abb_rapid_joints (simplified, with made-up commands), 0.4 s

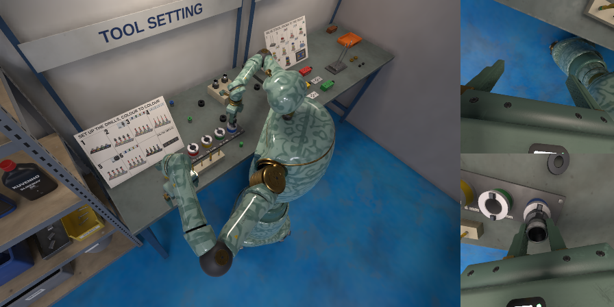R joints 97 55 -92 139 -127 108 -126, 331 -198 119, 0 0 -100, -8 -100 0, 32. L joints 123 79 -94 126 154 -131 71, 353 353 242, 0 0 -100, -42 -91 0, 110. Torso joints 320. Base. Camera 120 653 1069, 13 -54 -83, -94 -33 7
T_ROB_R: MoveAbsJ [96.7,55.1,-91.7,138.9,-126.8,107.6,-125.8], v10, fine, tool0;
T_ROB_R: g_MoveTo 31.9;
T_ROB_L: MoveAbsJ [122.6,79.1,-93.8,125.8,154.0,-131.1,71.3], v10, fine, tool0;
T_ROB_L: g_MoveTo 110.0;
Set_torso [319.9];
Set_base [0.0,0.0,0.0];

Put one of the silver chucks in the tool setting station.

T_ROB_R: MoveAbsJ [95.5,55.1,-92.6,138.8,-128.1,106.6,-125.3], v30, fine, tool0;
T_ROB_R: g_MoveTo 0.0;
T_ROB_L: MoveAbsJ [122.6,79.2,-93.8,125.9,154.0,-131.1,71.3], v10, fine, tool0;
